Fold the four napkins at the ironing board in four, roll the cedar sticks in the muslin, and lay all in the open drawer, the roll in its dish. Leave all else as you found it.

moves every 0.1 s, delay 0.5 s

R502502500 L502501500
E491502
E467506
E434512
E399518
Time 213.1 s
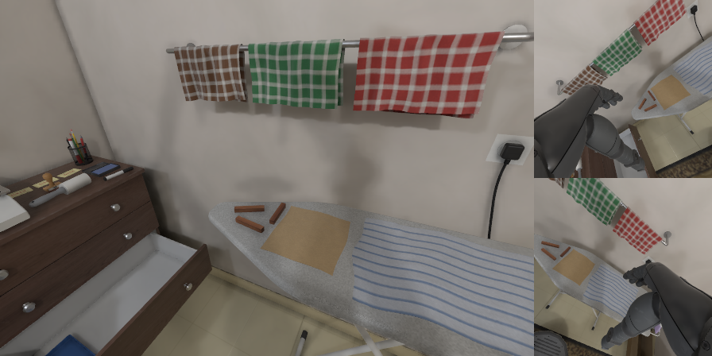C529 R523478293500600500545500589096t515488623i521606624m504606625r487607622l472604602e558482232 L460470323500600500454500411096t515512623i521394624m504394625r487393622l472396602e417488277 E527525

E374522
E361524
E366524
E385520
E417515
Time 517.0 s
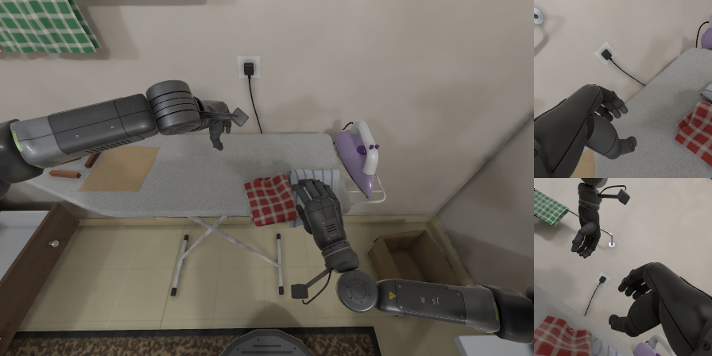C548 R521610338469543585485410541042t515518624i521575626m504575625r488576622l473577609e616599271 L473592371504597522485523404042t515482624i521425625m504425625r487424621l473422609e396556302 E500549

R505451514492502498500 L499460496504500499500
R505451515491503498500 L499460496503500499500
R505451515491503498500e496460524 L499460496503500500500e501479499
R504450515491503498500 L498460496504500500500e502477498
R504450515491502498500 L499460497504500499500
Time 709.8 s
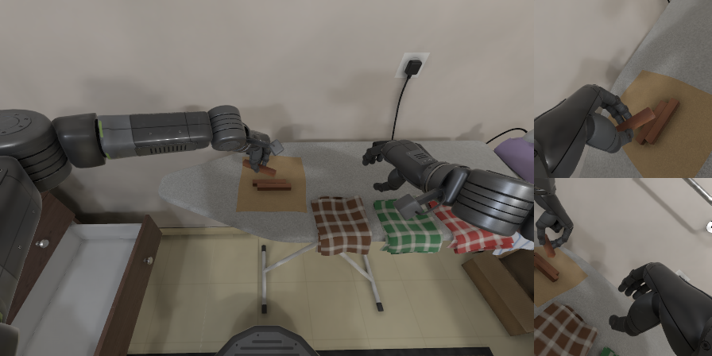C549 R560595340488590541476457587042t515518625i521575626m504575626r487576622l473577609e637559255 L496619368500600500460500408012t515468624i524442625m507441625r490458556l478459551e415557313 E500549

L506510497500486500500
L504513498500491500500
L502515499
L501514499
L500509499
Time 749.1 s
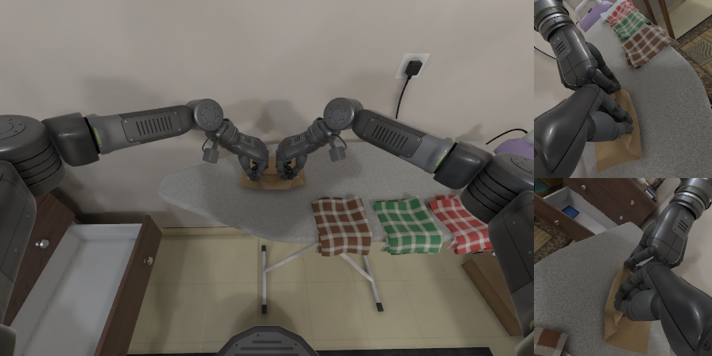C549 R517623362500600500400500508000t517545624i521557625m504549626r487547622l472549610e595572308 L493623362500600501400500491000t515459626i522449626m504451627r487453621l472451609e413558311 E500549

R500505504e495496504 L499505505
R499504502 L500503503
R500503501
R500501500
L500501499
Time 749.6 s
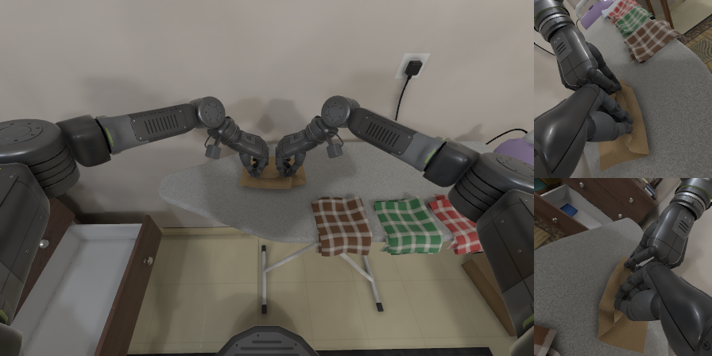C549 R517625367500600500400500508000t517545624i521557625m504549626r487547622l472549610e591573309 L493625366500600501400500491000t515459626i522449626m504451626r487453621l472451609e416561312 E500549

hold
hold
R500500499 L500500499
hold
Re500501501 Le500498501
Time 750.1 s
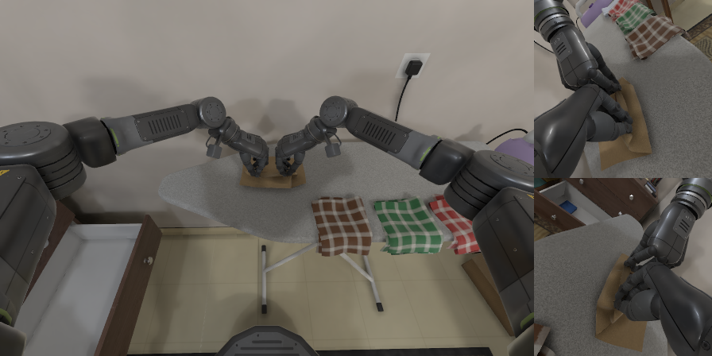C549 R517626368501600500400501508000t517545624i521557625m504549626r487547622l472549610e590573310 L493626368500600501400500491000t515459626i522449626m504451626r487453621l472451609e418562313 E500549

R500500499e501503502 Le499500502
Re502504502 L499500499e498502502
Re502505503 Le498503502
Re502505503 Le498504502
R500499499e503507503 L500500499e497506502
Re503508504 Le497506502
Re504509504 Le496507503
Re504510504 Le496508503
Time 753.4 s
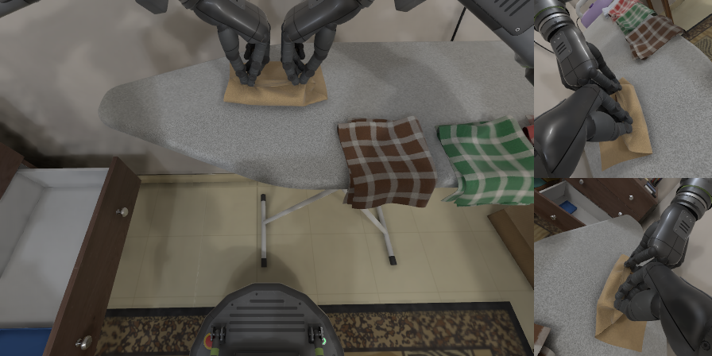C561 R517569343501600501400501508000t517545624i521557625m504549626r487547622l472549610e598546299 L493570343500600501400500491000t515459626i522449626m504451626r487453621l472451609e408531297 E500549

hold
R500501500497500500500 L500501500497500500500
R500501500495500501500 L500501500495500500500
R500501502492500501500 L500501502492500500500
R500501502490500500500 L500501502489500500500
R499500503487500500500 L500500503487500500500
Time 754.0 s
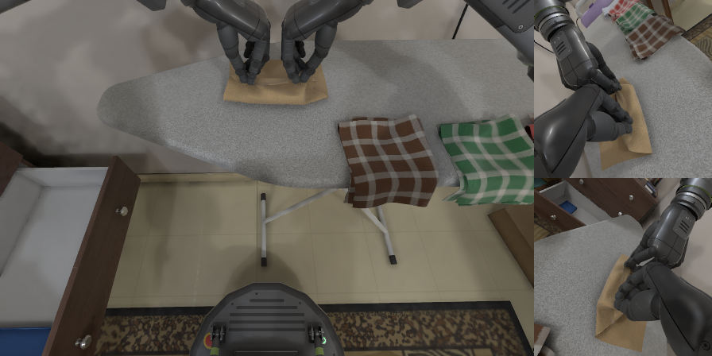C561 R517569343501600501400501508000t517545624i521557625m504549626r487547622l472549610e598546299 L493569343500600501400500491000t515459626i522449626m504451626r487453621l472451609e408531296 E500549

R500501503486500500500 L500500503486500500500
R500501504486500500500 L500501504485499500500
R500501504486500500500 L501502504485499500500
R500501504485500500500 L500502504485500500500
R500502503485500500500 L500501503486500500500
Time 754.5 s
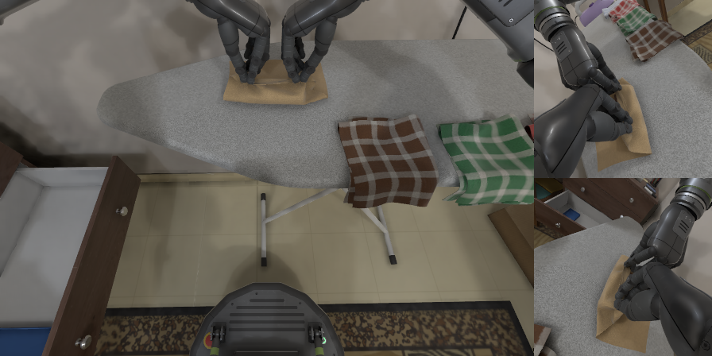C561 R517569344500600490400501508000t517545624i521557625m504549626r487547622l472549610e595546300 L493569344500600490400499491000t515459626i522449626m504451627r487453621l472451609e411532299 E500549

R500502503485500500500 L500502503486500500500
R500502503486500500500 L500502503486500500500
R500502503486500500500 L500503503485500500500
R500503504486500499500 L500503504485500500500
R499503503486500499500 L500503503486500500500
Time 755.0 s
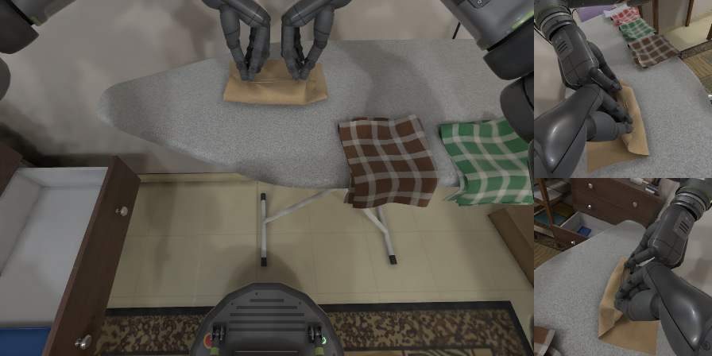C561 R517569345500594465400503507000t517545624i521557625m504549626r487547622l472549610e586547304 L493569345500594465400497491000t515459626i522449626m504451627r487453621l472451609e420535303 E500549

R499503502488499499500 L500503502488500500500
R500502501491499500500 L499502501491500500500
R500501500493500500500 L499502500493500500500
hold
hold
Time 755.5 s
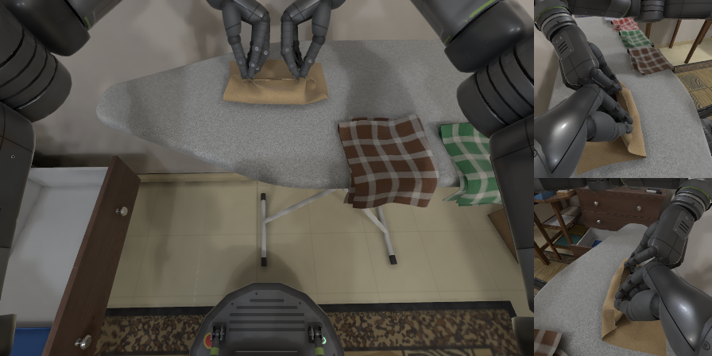C561 R517569347500582442400504506000t517545624i521557625m504549626r487547622l472549610e573547307 L493569346501582442400495492000t515459626i522449626m504451627r487453621l472451609e433540307 E500549

hold
L500500496
hold
hold
hold
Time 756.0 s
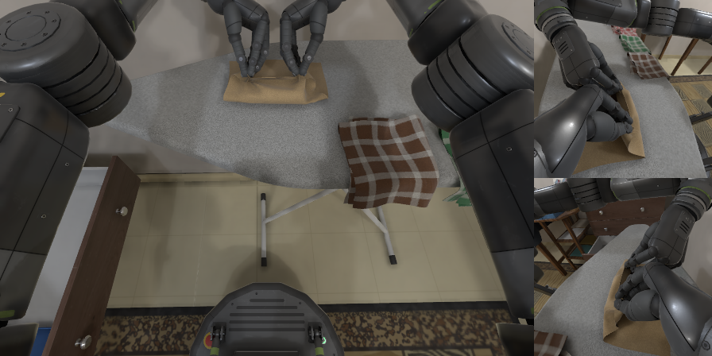C561 R517570348500572430400506505000t518545624i521557625m504549626r487547622l472549610e560545309 L493570348502571430400494492000t515459626i522449626m504451627r487453621l472451609e448542308 E500549

R500501497
Rt499509496 Lt501484495i498510496
Rt498507498i499497499m500495498 L499501498t501487496i498509497m501505498
R500501498501500500500t498505498 L499501498501500500500t500489496i498508497
R500500499502500500500t498504499i500498500m500496498 L500500499503501501500t500490497m500505498
R500500500503500500500t498503499i500499500 L499500499504501501500t500491497i499507497
R500500500504500500500t498502499 L500500500504500500500t500491498i499507498m500504498
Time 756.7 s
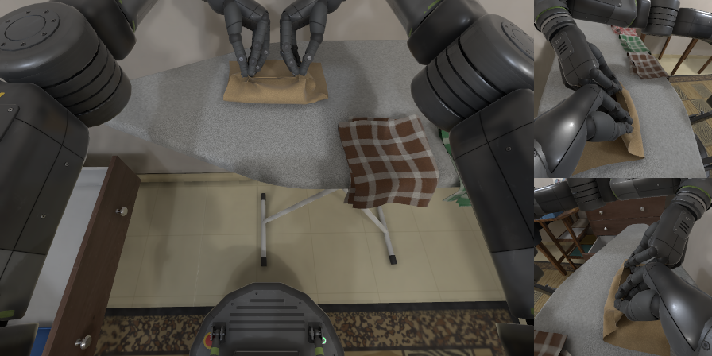C561 R517570348501572431400506505000t518545624i521557625m504549626r487547622l472549610e560545309 L493570348501572430400494492000t515459626i522449626m504451627r487453621l472451609e448542308 E500549

R501500501504500500500 L499500500503500500500t500492498
R501500501503500500500m501497498 L499500501503500500500i499506498
R500501501502500500500t498501500 L500501500503500500500t500493498e507497501
R500502500502500500500 L499502500e508499500
R500502500503500500500m500497499 L499502500502500500500e512499499
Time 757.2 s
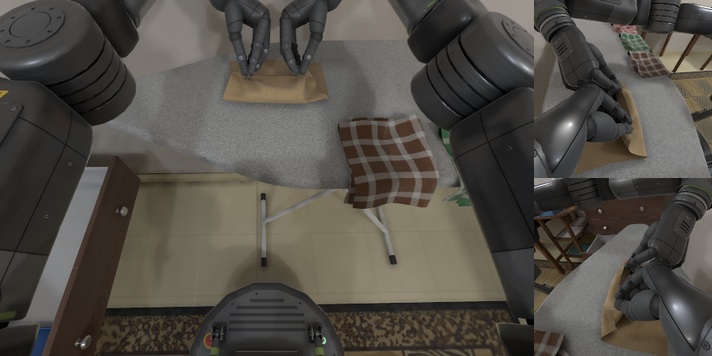C561 R517570349501574432400506505000t517545624i521557625m503549626r487547622l472549610e560545309 L493570349500574433400494493000t515459626i522449626m503451627r487453621l472451609e449541308 E500549

R500502500 L500502499502500500500
R501502500502500500500 L500502498502500500500m501503498
R500503499 L499503498
L499503498501500500500
R500501498501500500500
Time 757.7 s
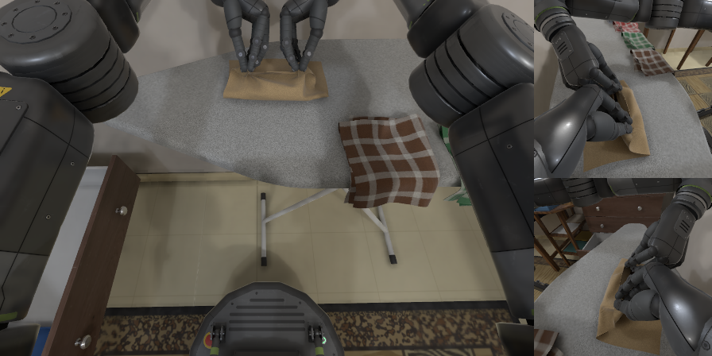C561 R517569351501577436400505505000t518545624i521557625m504549626r487547622l472549610e558543309 L493569351500577436400494492000t515459626i521449626m504451627r487453621l472451609e451540307 E500549

R500501497 Lm500504498
Ri500499500
hold
hold
hold
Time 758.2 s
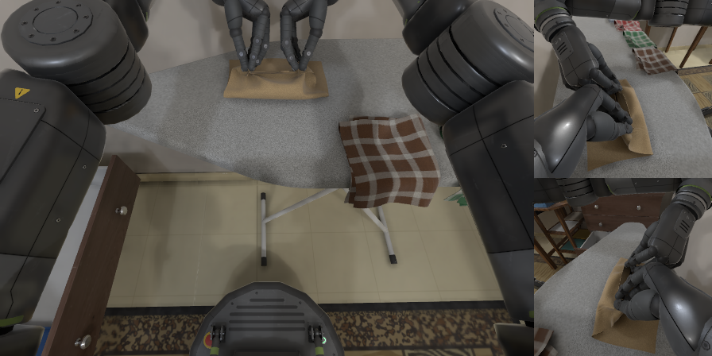C561 R517570352501578438400505505000t517544624i521557625m504549627r487547622l472549610e556542309 L493570352500579438400494492000t515459626i522449626m504450627r487453621l472451609e455540307 E500549

R501500496 L498501496t500494498l500499500
R502500496t498496500i500503500m500503499r500505500l499505500 L498501497501500500500t500499499i500500499m500498499r500494501l499494501
R503500497t498486501i500508500m500515501r500513501l498514501 L497500497t500509500i500490501m500489499r499486501l498486501e494499501
R504501497501500500500t498480500i500512500m500518499r499522500l500520500 L496500497501500500500t500516499i499485500m500484500r500479500l500480500e490498501
R503500497t498483500m501515499r500518500 L495500497501500500500t500517498i499483500m500481500r500482500e487498500
R504500496m501510499 L495500496t500511499m500488500l501492499e487498500
R503500496501500500500m500505500r501504499l501506499 L497500496501500500500l501495499e491499499
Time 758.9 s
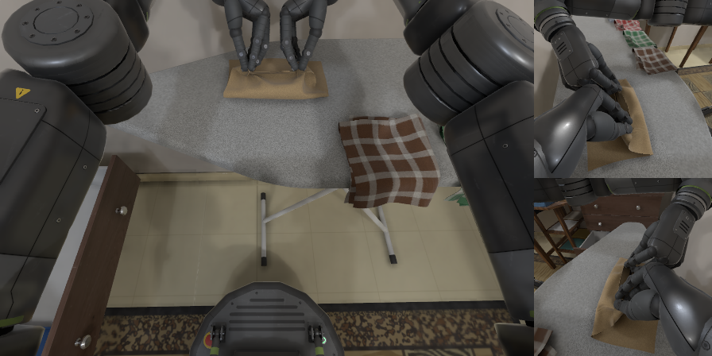C561 R517570352501579438400505506000t517544624i521557625m504549627r487547622l472549610e556542309 L493570352500579438400494492000t515459626i521449626m504451627r487453621l472451609e456540307 E500549

R503500497 L497501496t500501500e496500499
R501501497
L499501497
hold
hold
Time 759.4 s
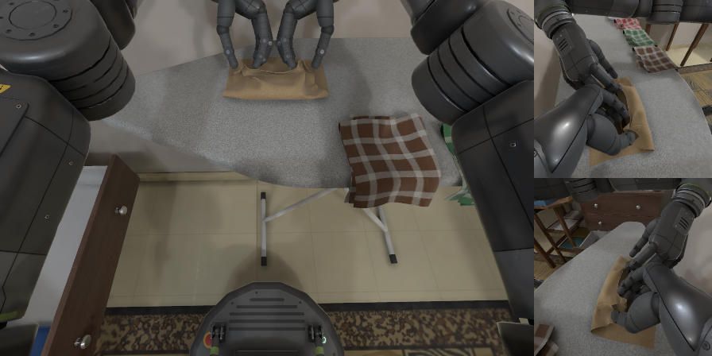C561 R518570352501579439400505506028t515525625i521569626m504567625r487569622l472569610e559542308 L491570352500580439400494492029t515475624i521432626m504431626r487431622l472431610e450539307 E500549

hold
hold
R501499498503501500500t500498500i500502500m500502500r500502500l500501500 L499499498503500500500t500502500i500498499m500498499r501497499l500498500
R501497500505501500500t500495500i500505500m500506500r500506500l500505500 L499497500505500500500t500505500i500495499m500495499r501494499l500494500
R502495502508500499500 L498495502508499499500i500495500r500495500
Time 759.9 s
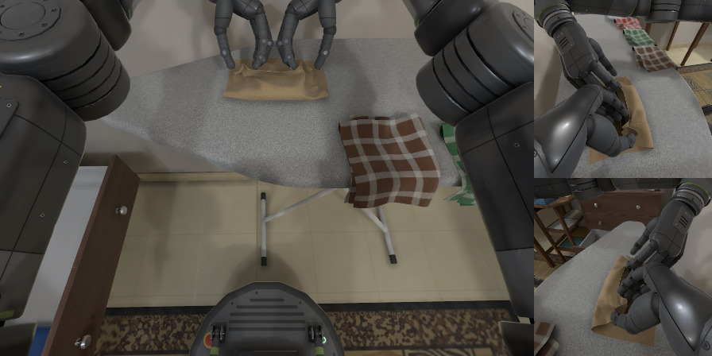C561 R519570352501580440400505506031t515524624i521570626m504570626r488570621l472573609e560543309 L491570352500580440400494492032t515476624i521430626m504430626r487430622l472428609e449539307 E500549

R501494504510500500500 L498494503510499499500
R501494506513500500500e512489498 L496493505513500500500
R502494508514500500500e512489497 L498494507514500500500
R503496508515500500500 L498496508514500500500
R502499508514500500500 L498499508514500500500
R502499509514500500500 L498500508515500500500
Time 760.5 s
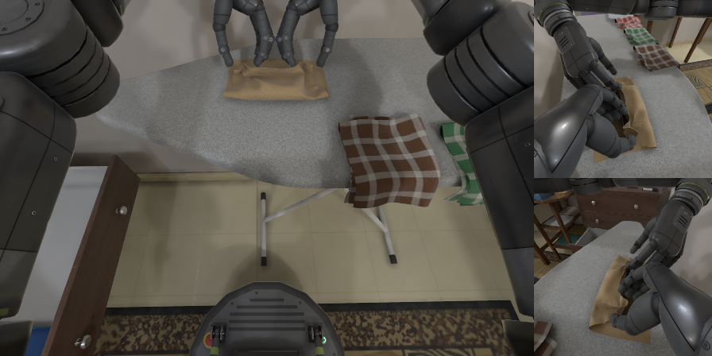C561 R519569353501583445400505507038t515520624i521574626m504574626r488575621l472576609e564542308 L491569353500583445400495492039t515480624i521426625m504427625r488425621l472423609e445538307 E500549

R502499509515500500500 L498500508515500500500
R503500509515500500500 L497500509514499500500
R503502508514500500500 L498500509514499500500
R502502508513500500500 L499501508514500500500e489494497
R502502507512500500500 L499502507512500500500e491495497
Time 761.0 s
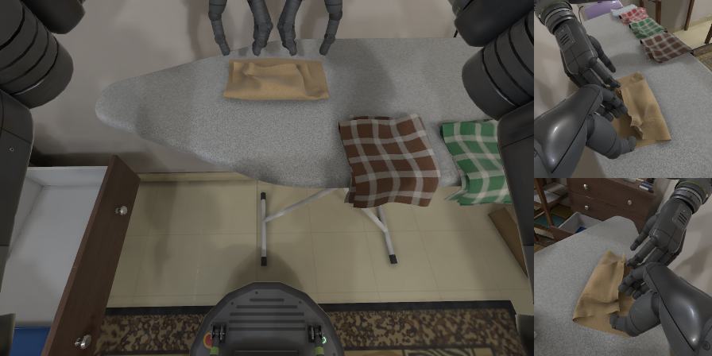C561 R520567359501594466400503507041t515519624i521575626m504576626r488576621l472577609e572539307 L489567359500594465400497491041t515481624i521425626m503425625r487424622l472422609e435534306 E500549

R502501506510500500500 L499502506510500500500e494497498
R501502504507500500500 L499502504507500500500e497498499
R500501502504500500500 Le500498499
hold
hold
